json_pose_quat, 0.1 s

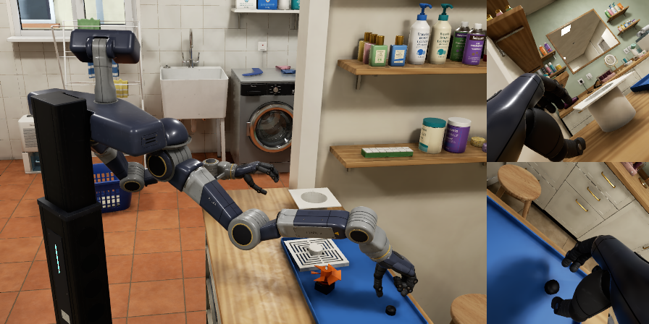R 296 -812 69, -2 -1 -100, 80 -59 -1, 47, tips 15 17 124, 24 78 125, 6 78 125, -10 41 66, -21 39 59. L 557 -211 94, 34 -74 -58, -24 52 -82, 54, tips 15 -13 124, 21 -81 125, 4 -81 125, -12 -82 122, -27 -84 109. Base. Camera -729 -1178 815, 71 60 -37, 65 -76 2
{"right": {"position": [0.296, -0.812, 0.069], "rotation": [0.002, 0.893, 0.450, -0.011], "gripper": 0.047, "thumb": [0.015, 0.017, 0.124], "index": [0.024, 0.078, 0.125], "middle": [0.006, 0.078, 0.125], "ring": [-0.010, 0.041, 0.066], "little": [-0.021, 0.039, 0.059]}, "left": {"position": [0.557, -0.211, 0.094], "rotation": [0.098, -0.188, 0.868, -0.450], "gripper": 0.054, "thumb": [0.015, -0.013, 0.124], "index": [0.021, -0.081, 0.125], "middle": [0.004, -0.081, 0.125], "ring": [-0.012, -0.082, 0.122], "little": [-0.027, -0.084, 0.109]}, "base": [0.000, 0.000, 0.000]}

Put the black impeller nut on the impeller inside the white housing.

{"right": {"position": [0.297, -0.821, 0.056], "rotation": [-0.001, 0.898, 0.441, -0.001], "gripper": 0.049, "thumb": [0.015, 0.015, 0.124], "index": [0.024, 0.079, 0.125], "middle": [0.006, 0.079, 0.125], "little": [-0.021, 0.039, 0.060]}, "left": {"thumb": [0.015, -0.012, 0.124], "middle": [0.004, -0.082, 0.125], "little": [-0.027, -0.085, 0.109]}}
